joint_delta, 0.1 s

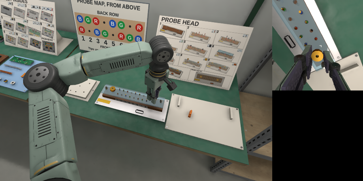R joints -46 97 81 107 80 96 56, 695 -71 76, 0 0 -100, 88 -47 0, 24. Torso joints 585. Base. Camera 280 -122 621, 60 20 -77, 30 -95 -1

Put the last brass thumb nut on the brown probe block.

R503486490499509514778494 B500500500
